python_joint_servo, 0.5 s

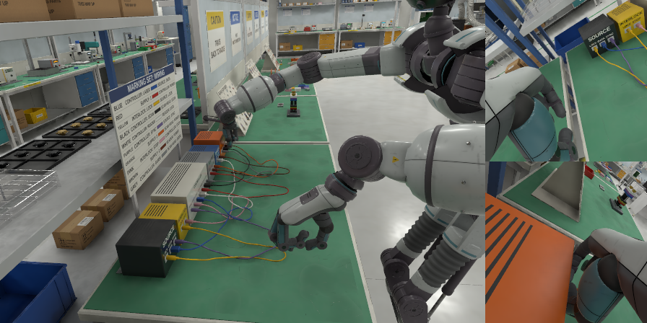R joints 99 42 -104 65 61 -90 128, 810 -495 45, 0 -1 -100, -15 -99 1, 0, tips 22 50 133, 31 70 136, 9 55 85. L joints 120 103 -113 132 51 -56 50, 486 496 187, 1 1 -100, -99 -17 -1, 10, tips 24 -37 133, 26 -80 135, 8 -54 93. Torso joints 509. Base. Camera 508 1110 675, 14 -90 -40, -99 -13 -5
right.servo_j([1.730, 0.735, -1.818, 1.135, 1.069, -1.579, 2.233])
right.gripper.move(0.000)
right.move_thumb(0.022, 0.050, 0.133)
right.move_index(0.031, 0.070, 0.136)
right.move_middle(0.009, 0.055, 0.085)
left.servo_j([2.095, 1.799, -1.975, 2.309, 0.896, -0.983, 0.880])
left.gripper.move(0.010)
left.move_thumb(0.024, -0.037, 0.133)
left.move_index(0.026, -0.080, 0.135)
left.move_middle(0.008, -0.054, 0.093)
torso.move(0.509)
base.move(0.000, 0.000, 0.000)

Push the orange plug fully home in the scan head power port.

right.servo_j([1.728, 0.719, -1.816, 1.107, 1.070, -1.570, 2.215])
right.move_thumb(0.027, 0.068, 0.123)
right.move_index(0.031, 0.051, 0.125)
right.move_middle(0.009, 0.055, 0.082)
left.servo_j([2.094, 1.793, -1.977, 2.304, 0.896, -0.982, 0.882])
left.move_index(0.026, -0.080, 0.136)
